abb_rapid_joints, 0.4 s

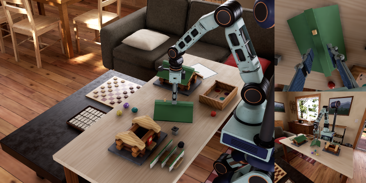R joints -7 22 -10 119 6 40 -34, 440 -12 96, 0 0 -100, 45 -89 0, 41. Torso joints 287. Base. Camera -267 1265 1093, 50 -67 -55, -81 -59 -3
MoveAbsJ [-7.4,21.6,-10.4,119.2,5.8,39.9,-33.7], vmax, fine, tool0;
g_MoveTo 40.8;
Set_torso [286.5];
Set_base [0.0,0.0,0.0];

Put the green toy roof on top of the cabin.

MoveAbsJ [-7.2,23.0,-10.0,120.1,6.1,37.2,-34.0], vmax, fine, tool0;
Set_base [0.0,0.2,0.0];
